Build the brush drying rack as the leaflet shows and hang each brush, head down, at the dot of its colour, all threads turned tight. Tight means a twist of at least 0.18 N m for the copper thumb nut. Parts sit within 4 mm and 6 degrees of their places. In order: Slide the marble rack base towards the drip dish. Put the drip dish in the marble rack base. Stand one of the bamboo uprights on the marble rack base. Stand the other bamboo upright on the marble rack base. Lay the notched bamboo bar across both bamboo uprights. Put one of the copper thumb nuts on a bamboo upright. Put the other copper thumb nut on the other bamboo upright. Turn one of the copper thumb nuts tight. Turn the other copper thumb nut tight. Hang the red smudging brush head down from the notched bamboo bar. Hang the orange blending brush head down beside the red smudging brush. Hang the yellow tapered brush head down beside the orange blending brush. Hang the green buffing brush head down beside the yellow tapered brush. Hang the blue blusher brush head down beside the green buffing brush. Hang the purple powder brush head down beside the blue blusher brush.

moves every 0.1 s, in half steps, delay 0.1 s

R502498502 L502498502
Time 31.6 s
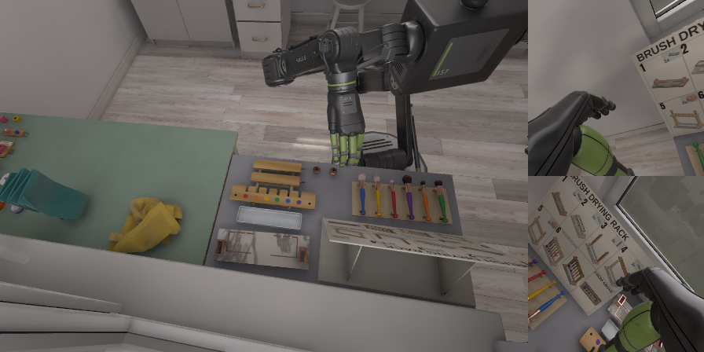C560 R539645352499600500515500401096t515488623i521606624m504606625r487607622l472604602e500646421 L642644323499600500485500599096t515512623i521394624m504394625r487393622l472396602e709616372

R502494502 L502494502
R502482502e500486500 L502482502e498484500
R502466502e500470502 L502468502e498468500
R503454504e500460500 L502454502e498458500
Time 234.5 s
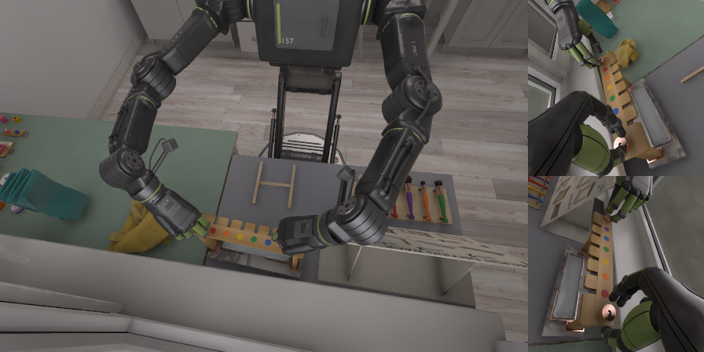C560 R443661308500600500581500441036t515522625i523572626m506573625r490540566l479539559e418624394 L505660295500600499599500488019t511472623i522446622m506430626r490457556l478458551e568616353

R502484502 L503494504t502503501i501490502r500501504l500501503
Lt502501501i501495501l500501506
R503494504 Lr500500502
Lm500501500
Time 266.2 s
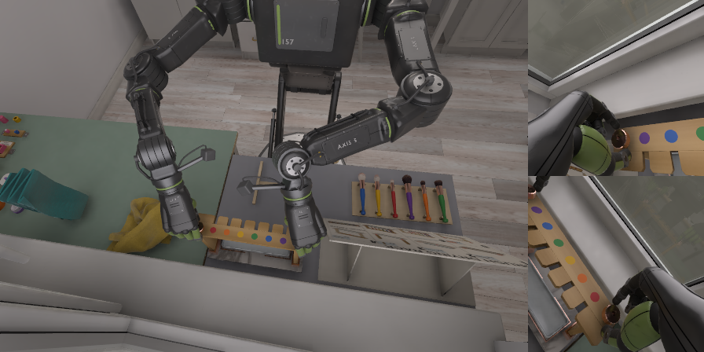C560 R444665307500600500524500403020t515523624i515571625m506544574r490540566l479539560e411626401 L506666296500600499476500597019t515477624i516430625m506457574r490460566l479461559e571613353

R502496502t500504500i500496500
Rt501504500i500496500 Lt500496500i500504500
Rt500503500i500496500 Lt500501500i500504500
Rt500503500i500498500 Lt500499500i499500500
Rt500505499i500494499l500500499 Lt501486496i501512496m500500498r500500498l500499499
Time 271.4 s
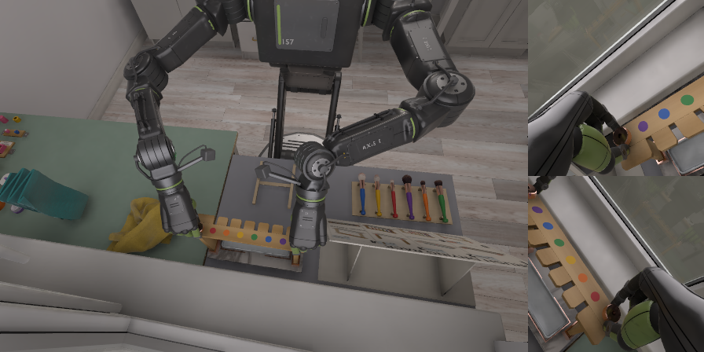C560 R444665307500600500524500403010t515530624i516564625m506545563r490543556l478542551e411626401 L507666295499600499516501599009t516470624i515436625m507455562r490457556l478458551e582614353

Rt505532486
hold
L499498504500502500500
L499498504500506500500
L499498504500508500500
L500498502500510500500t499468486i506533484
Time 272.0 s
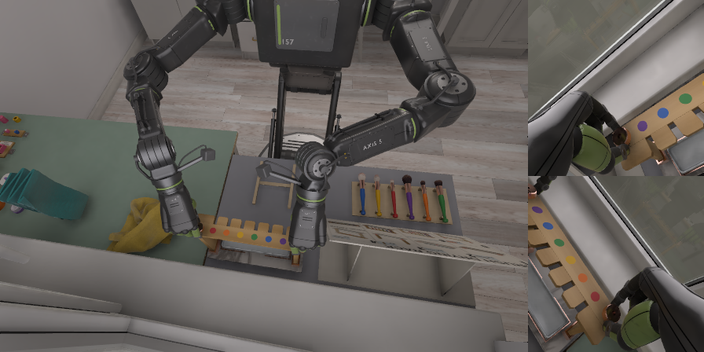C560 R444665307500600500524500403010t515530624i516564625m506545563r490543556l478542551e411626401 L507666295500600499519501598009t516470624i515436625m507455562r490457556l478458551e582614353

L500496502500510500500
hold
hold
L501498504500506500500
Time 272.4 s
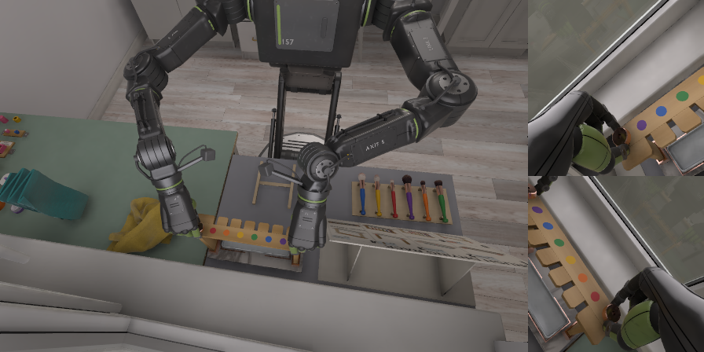C560 R444665307500600500524500403010t515530624i516564625m506545563r490543556l478542551e411626401 L506666295500600499523501597010t516470624i516436625m507455562r490457556l478458551e583614353

L501498504500510500500
L501498504500510500500
L501496504500510502500
hold
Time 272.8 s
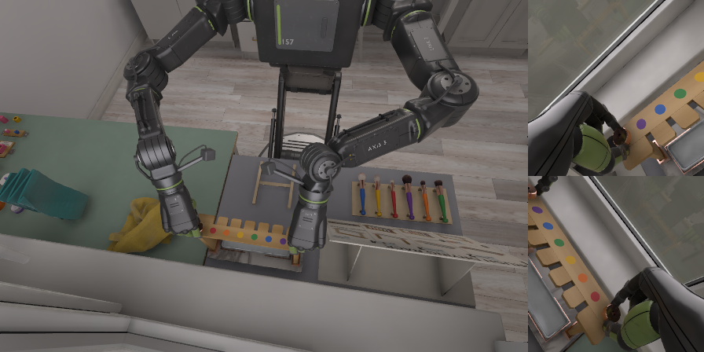C560 R444665307500600500524500403010t515530624i516564625m506545563r490543556l478542551e411626401 L507666295500600499528501596008t511469623i516437625m507455562r490457556l478458551e584614353

L497498505t507470488i505531485
Rt506535486i505470486 Lt510484494i503518491
Lt509489496
Lt506513508i496482507m500501512r500503510l501503509
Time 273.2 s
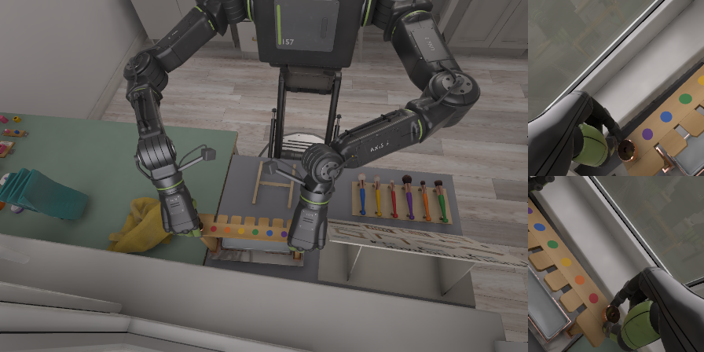C560 R444665307500600500525500403011t514528624i516562625m506545563r490543556l478542551e411626401 L506666295499600499530501595000t509448617i519455619m507455562r490457556l478458551e584614353

Lt507511508
Lt507509506
Lt507504504
Lt506493497i502511497m500500499r500499499l500499499
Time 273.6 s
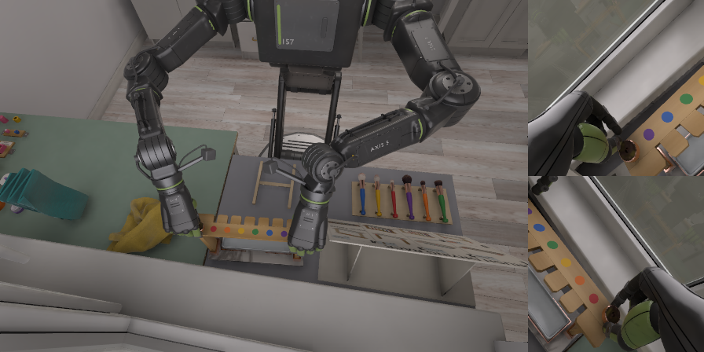C560 R444665307500600500525500403011t514528624i515562625m506545563r490543556l478542551e411626401 L507665295499600499530501595000t511456623i515439625m507456574r490460565l479461559e584614353

Lt507480490i505525490m500500497r500500497l501500498
Rt508535485 Lt507473484i506532484r500500497l501500497
Lt505481490i504521490m500500497r500500497l501499497
Lt502506503i500498502m500500503r500500503l500500502
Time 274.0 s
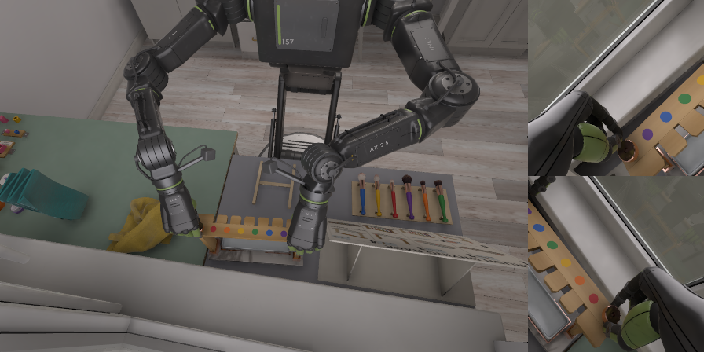C560 R444665307500600500525500403011t514528624i515563625m506545563r490543556l478542551e411626401 L506666296499600499530501595000t512452621i517445624m507456571r490460562l479461556e584614353

hold
Lt502506502
Li500503501
Li501504500
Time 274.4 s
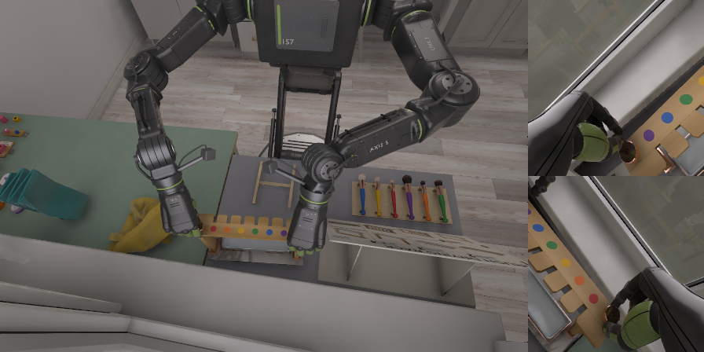C560 R444665307500600500525500403011t514528624i515563625m506545563r490543556l478542551e411626401 L506666295499600499530501595000t513455623i516442626m507456574r490460566l479461559e584614353

L502498502i501506499
L502498500t502493497i502514494m500500498r500500499l500500499
L502500500t504480490i505525487m500500497r500500497l500500498
Li504523488m500500497l501500497
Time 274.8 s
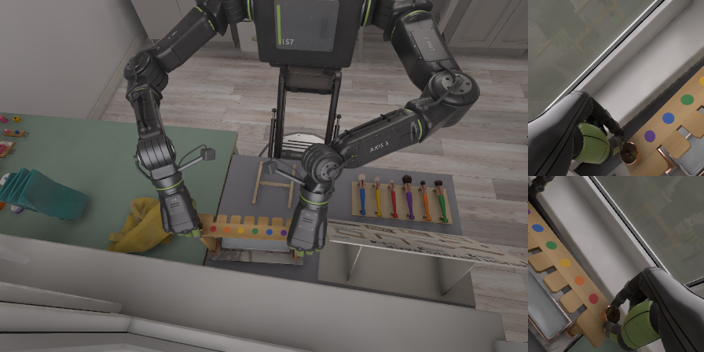C560 R444665307500600500525500403011t514528624i515563625m506545563r490543556l478542551e411626401 L506666295499600499530501595000t514456623i517447625m507456574r490460566l479461559e584614353

Lt503489495i503513494m500500497r500500497l501499497
R502498502500500500500 Lt503498499i502504499m500500497r500500497
R502498502500502500500 L502494502t502502500i501500500m500500497r500500497l500500498
R502498502500504500500 L500488500t501502500m500500497r500500497l500500498
R502498502500506500500 L500478498m500500497r500499498l500499498
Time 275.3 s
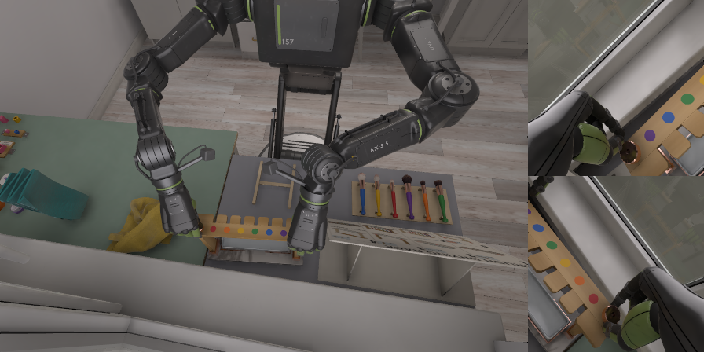C560 R444665307500600500524500403011t514528624i515563625m506545563r490543556l478542551e411626401 L506666295499600499530501595000t514456622i518446625m507456569r490460561l479460555e584614353

R502498502500506500500 L502470498t501500500m500500499l500499499
R503496504500506500500 L502468498t501504501i500500501m499500507r500500506l500501506
L502472500
L502480502i499501500m500500506
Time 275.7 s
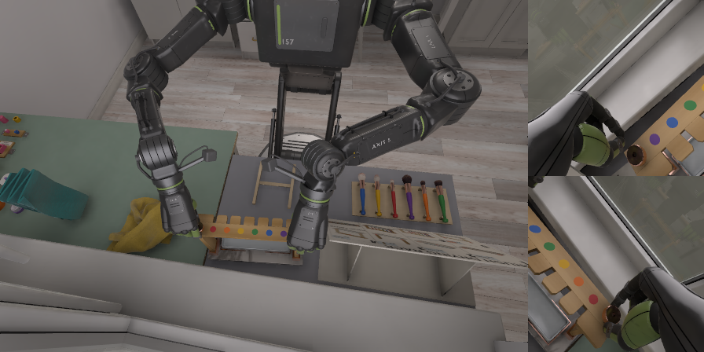C560 R444665307500600500521500402011t513528624i515563625m506545563r490543556l478542551e411626401 L506661294499600499530501595000t514459622i518446626m506456568r490460561l479460555e584612353

Lt500501501l500500501
Li499502500r500500501
Lt500499501
Rt510535484i506471486 Lt501494498i501509497m500500499r500500499
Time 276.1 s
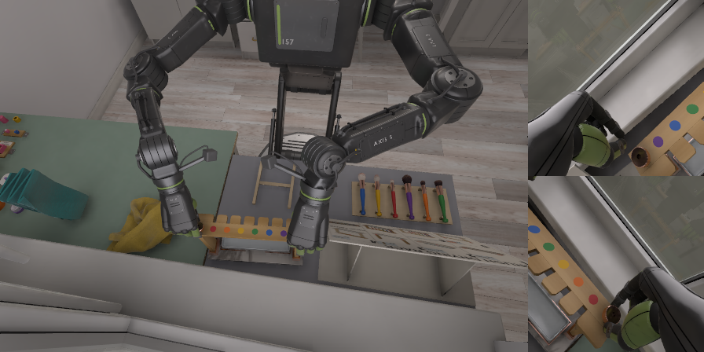C560 R444665307501600500521500402011t513528624i515563625m506545563r490543556l478542551e411626402 L506658294499600499530501595000t514462624i517447626m506456574r490460566l479461560e584611353

R500498502500502500500 Lt503480492i504522490m500500497r500500497l501499498
R502498502500506500500 Lt504471485i506531483l501500497
R502496502500510500500 Lt503480491i505521490m500500497r500500497l501499497
R502496502500510502500 Lt503490495i503512495m500500497r500500497l501500497
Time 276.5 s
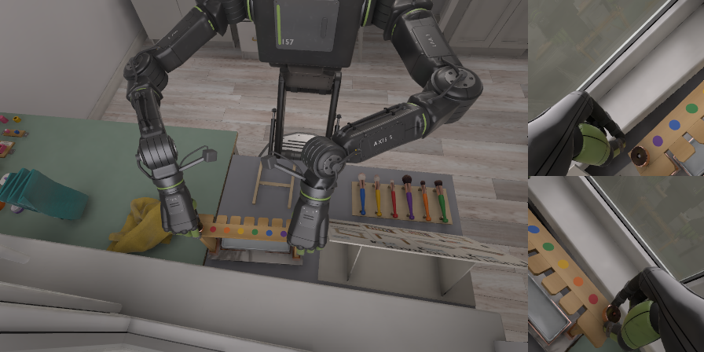C560 R444665307501600500519500402010t514529624i515563625m506545563r490543556l478542551e411626402 L506658294499600499530501595000t514459623i517451625m506456572r490460564l479461558e584611353

R502496502500508502500 Lt502500499i501502499m500500497r500500497
Lt502502500i500500499m500500497r500500497l500500498
Lt500501500i497499500m500500497l500500498
Lr499499499l500499499
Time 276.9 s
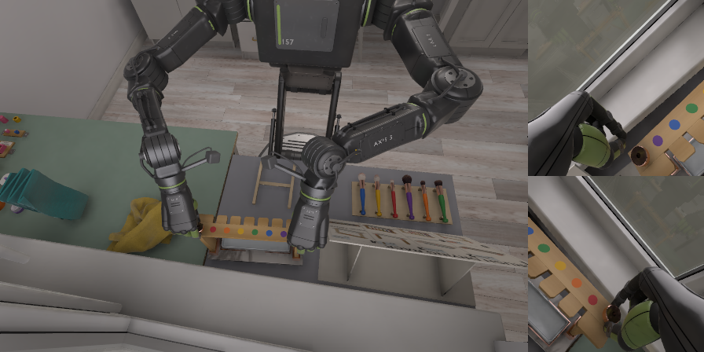C560 R444665307500600500514500401010t513529624i515564625m506545563r490543556l478542551e411626401 L506658294499600499530501595000t514462623i519450625m506456568r491460560l479460554e584611353

Lt501498499i500502499m500500499r499498500l500499500
Lt502485494i502516493m500500501
Lt504475488i505525486m500500499r500499499l500500499
Lt502484494i504516493m500500497r500499497l500500498
Lt502494498i502506498
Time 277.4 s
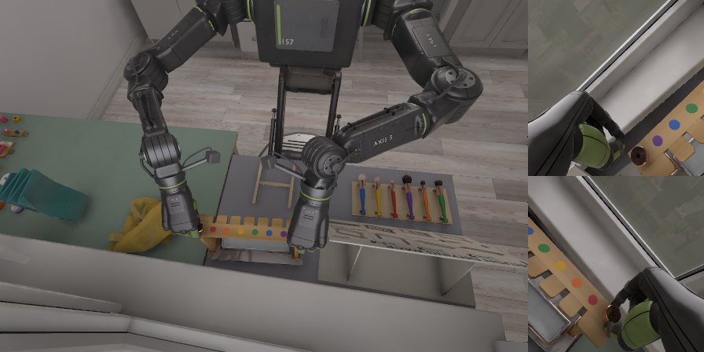C560 R444665307500600500514500401010t513529624i515564625m506545563r490543556l478542551e411626401 L506658294499600499530501595000t513459622i517452624m507456566r490458559l479459553e584611353

Lt502503500i501498501m500500497r500499497l500499498
Lt502504501i501494502m500500510r500502509l501502507
Lt501504501
Li500497501
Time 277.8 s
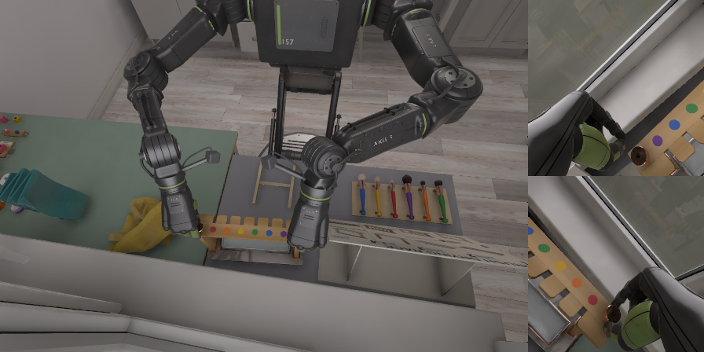C560 R444665307500600500514500401010t513529624i515564625m506545563r490543556l478542551e411626401 L506658294499600499530501595000t514462622i518449625m507457565r490458558l478460553e584611353

Rt511534485 Lt500501501i499500500l500500502
hold
Lt500499501i499502500
Lt501495498i501509497
Rt508525491i504478491 L503498506500502500500t502490496i502514494m500500499r500500499l500499499
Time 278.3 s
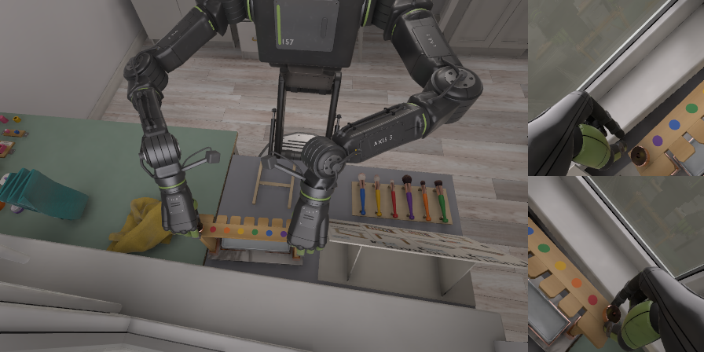C560 R444665307500600500514500401010t513529624i515563625m506545563r490543556l478542551e411626401 L506658294499600499530501595000t514464624i517447626m507456574r490460566l479461559e584611353

R501494504500496500500t503507498i501493498 L502496514500506500500t501497498i500503498
R501494504500492500500t500499500i500501500 L502492526500512500500t501506500i498486501m500501500l501500500
R500494502498490500500t500497500i500503500 L502488542500522500500t501511501i498477502m500500501r500500501l500500501
R502494502498490500500t500494500i500505500m500500501 L504486556500528500500i498479502
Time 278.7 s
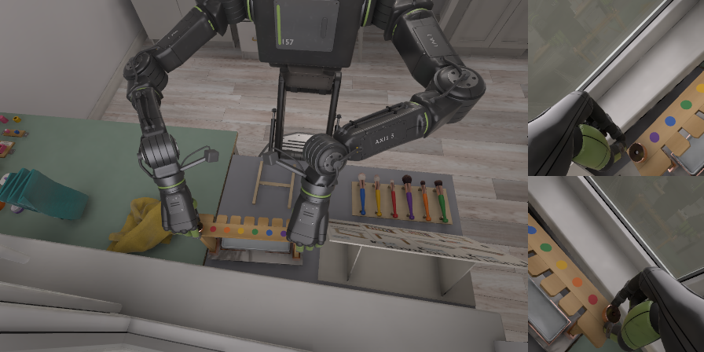C560 R444665307500600500518500402012t513528624i515565625m506545563r490543556l478542551e411626402 L506658297499600499535501594000t514465623i517451625m507456573r490460565l479461559e586611353

R502496502500490500500t501493500i500508500m500499505r500499502l500500503 L504488564500534500500t500507501i499488500e539494506
R502498502500490500500t502495500i500506500m500498507r500498506l501498505 L504490568500536500500
R502498502500494500500i500502500m500498508r500498504l500499503 L504494568500536500500
R502496502t501500500m500500506r500498506l501498505 L502498568502536500500i499499500
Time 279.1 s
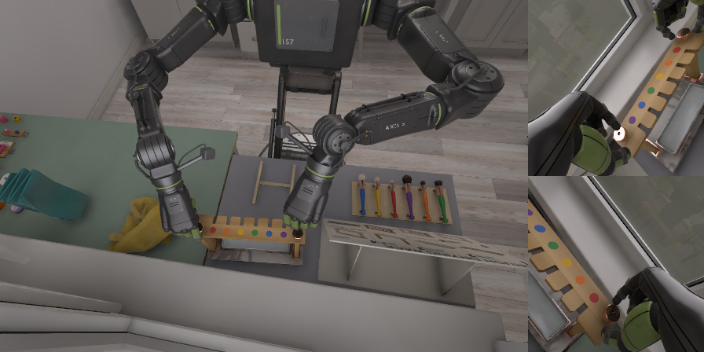C560 R444665307500600499526499403022t514521624i515573625m506544567r490542558l478541554e411626402 L507656310499600499556501583016t515475624i516432626m507456574r490460566l478461560e594610355

R500490502m500501504r500499505 L502500564502534500500t500499500
R501482504 L503498558502530500500
R497472509500498500500l500500502 L503500546502522500500
R492464515m500500501r500500501 L503500530500516500500
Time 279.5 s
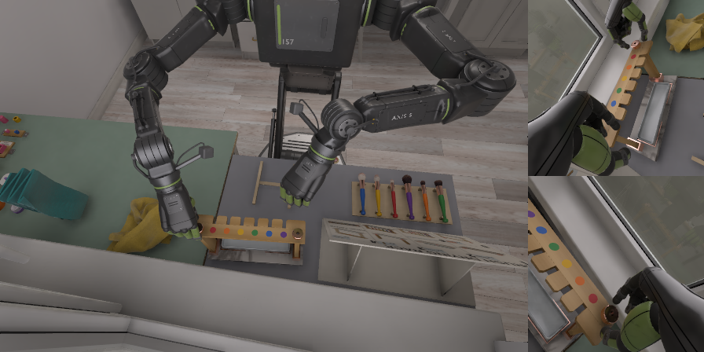C560 R444662308500600500527500404022t515521624i515572625m506544573r490540565l479539559e411625402 L507656324500600499577501564016t515475624i515431626m507456574r490460566l478461560e601612357

R482464529500494500500r500500501
R471468547500488500500 L501498504
R457472563500484500500l501500500
R451476574500482500500
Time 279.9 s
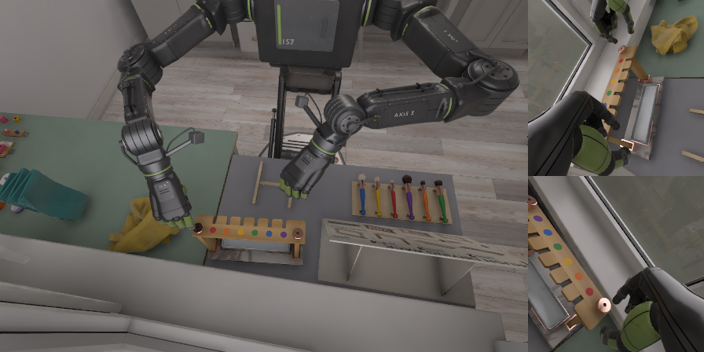C560 R440656313500600499531499405022t515521624i515572625m507544574r490540566l478539560e406623406 L507656327500600499580501561016t515474624i515431626m507456574r490460566l478461560e602612357

R449478577500482500500
R447480579502482500500e464488566
R449480577502480500500e468482566 L502498502
R449478577500480500500e472488569
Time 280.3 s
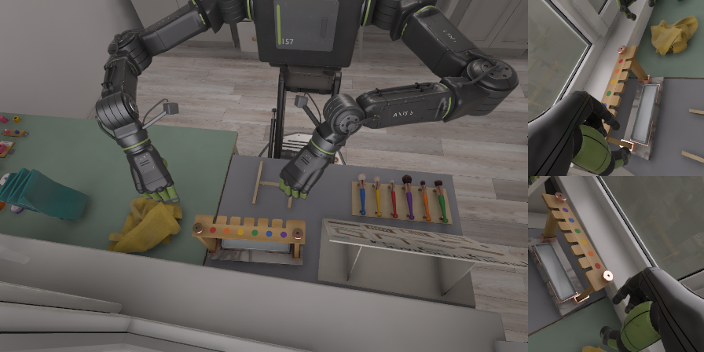C560 R428652329500600499544499410022t515521624i515572625m507544574r490540566l479539560e397621421 L506656327500600499579501561016t515474624i515431626m507456574r490460566l478461560e602612357

R449478577500482500500e477488564
R451478576502482500500
R454480572502482500500
R459482563502484500500
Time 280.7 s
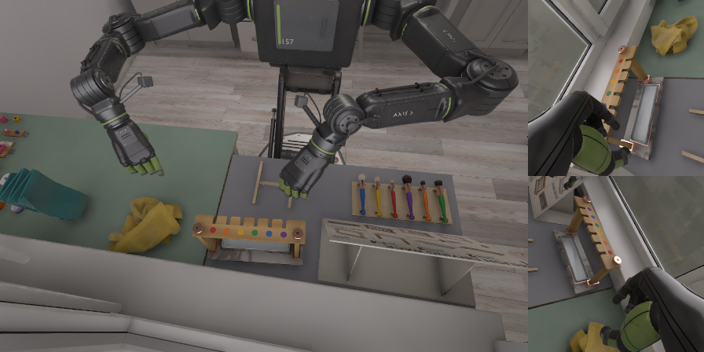C560 R415647348500600499558499419022t515521624i515572625m507544574r490540566l479539560e390617440 L506656327500600499579501561016t515474624i515431626m507456574r490460566l478461560e602612357

R471486547500490500500
R482490529500494500500
R494494513
R501496504
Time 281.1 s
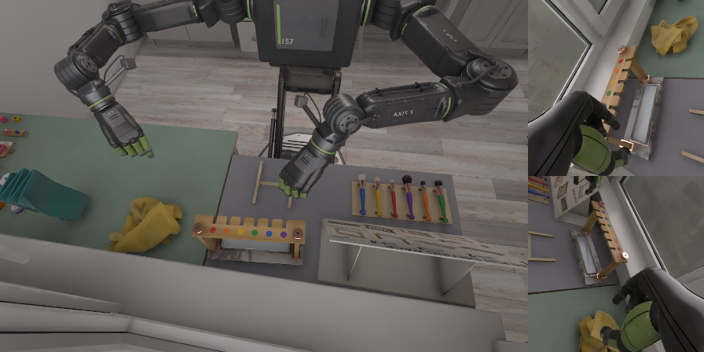C560 R409645357500600499564499423022t515521624i515572625m507544574r490540566l479539560e389616446 L506656327500600499579501561016t515474624i515431626m507456574r490460566l478461560e602612357

R502498502
hold
hold
L505498503
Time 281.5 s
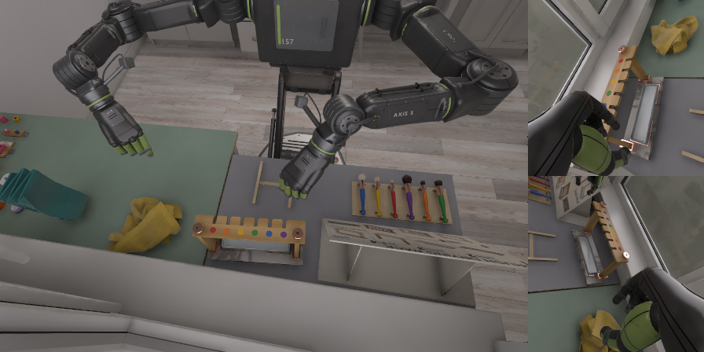C560 R409645357500600499564499423022t515521624i515572625m507544574r490540566l479539560e389616446 L507656327500600499579501561016t515474624i515431626m507456574r490460566l478461560e602612357

L513506504500506500500
L523516505498512500500
L542530508496518501500e541510516
L556540512494524499500
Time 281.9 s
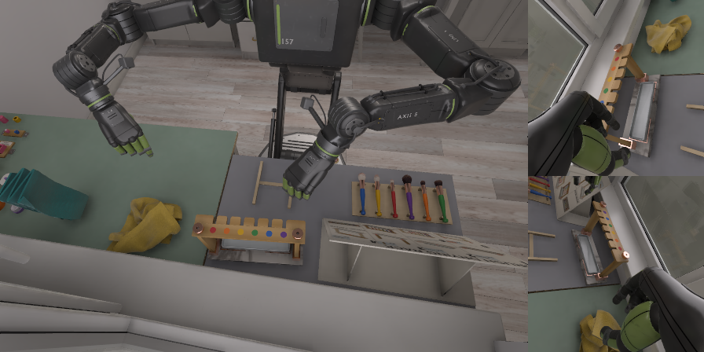C560 R409645357500600499564499423022t515521624i515572625m507544574r490540566l479539560e389616446 L510659327500600498583501556016t515474624i515431626m507456574r490460566l478461560e604613358

L564548510494530499500
L568554508494534499500
L570556506494534499500
L569554504494534499500
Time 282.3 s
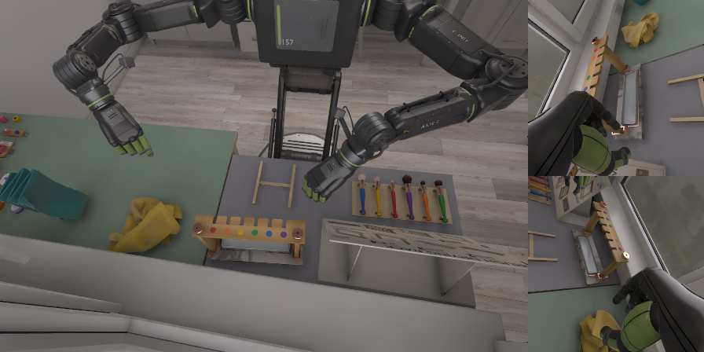C560 R409645357500600499564499423022t515521624i515572625m507544574r490540566l479539560e389616446 L524670329500600493593502535016t515474624i515431626m507456574r490460566l478461560e616617364

L571554503492534499500
L571554503492534499500
L571556503492534499500
L571556501492534499500
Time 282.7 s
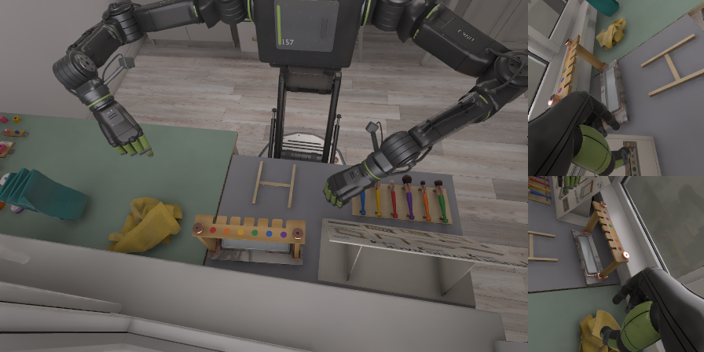C560 R409645357500600499564499423022t515521624i515572625m507544574r490540566l479539560e389616446 L540684329498599487600503508016t515474624i515431626m507456574r490460566l478461560e628623374

L569556502494532499500
L565558502493526497500e517512522
L561560503496518499500
L553556504496512499500
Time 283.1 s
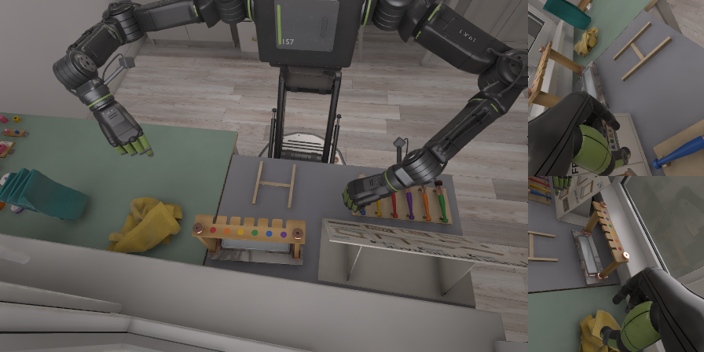C560 R409645357500600499564499423022t515521624i515572625m507544574r490540566l479539560e389616445 L553695329497599483599501490016t515474624i515431626m507456574r490460566l478461560e632626378

L539544502
L525530502
L512514502
hold
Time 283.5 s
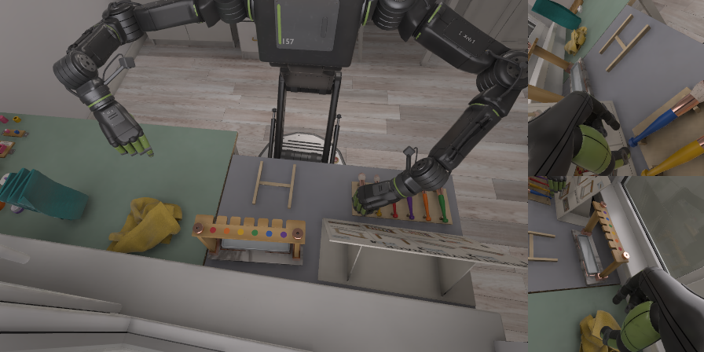C560 R409645357500600499564499423022t515521624i515572625m507544574r490540566l479539560e389616446 L560705330497598482599501486016t515474624i515431626m507456574r490460566l478461560e634629382

L500496500500500500500
hold
L500500502
L502506500
L502514500
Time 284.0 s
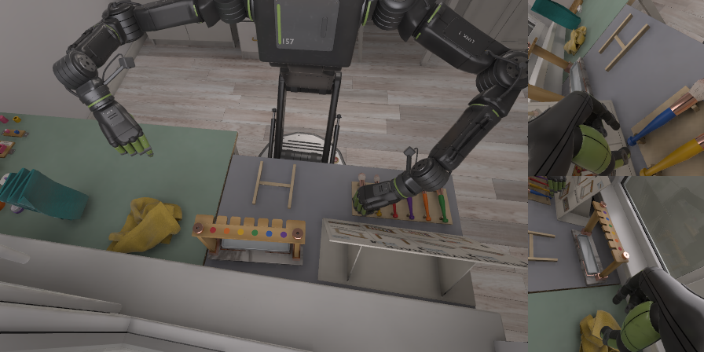C560 R409645357500600499564499423022t515521624i515572625m507544574r490540566l479539560e389616446 L560705330497598482599501486016t515474624i515431626m507456574r490460566l478461560e634630382

L500522500
L500528500
L502522498
L502512500
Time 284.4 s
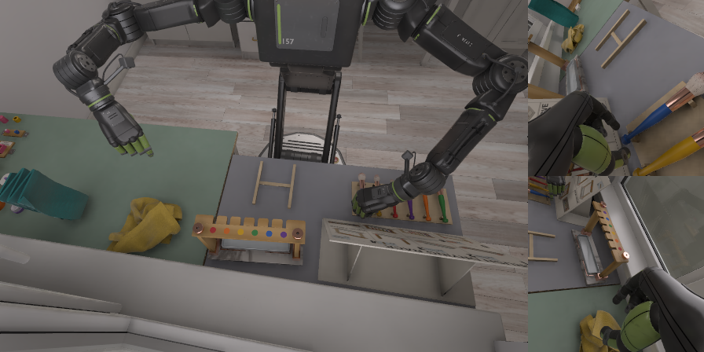C560 R409645357500600499564499423022t515521624i515572625m507544574r490540566l479539560e389616446 L560710329497598482599501486016t515474624i515431626m507456574r490460566l478461560e632633381

L500504502
L500500502
hold
hold
hold
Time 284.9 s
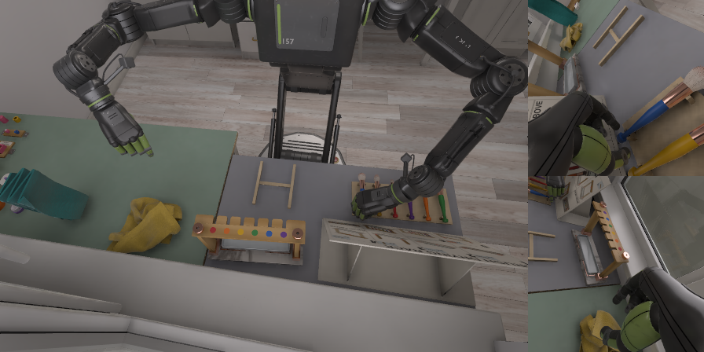C560 R409645357500600499564499423022t515521624i515572625m507544574r490540566l479539560e389616446 L561711329497598482599501486016t515474624i515431626m507456574r490460566l478461560e632633381

hold
hold
L498498500
hold
hold
L502498502
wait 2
L505500503
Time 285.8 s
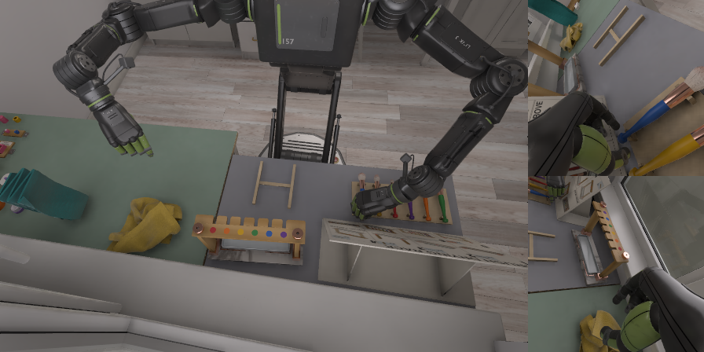C560 R409645357500600499564499423022t515521624i515572625m507544574r490540566l479539560e389616446 L560711329497598482599501486016t515474624i515431626m507456574r490460566l478461560e632633381

hold
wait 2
Lt500496500i500505500
hold
Lt500496500i500505500
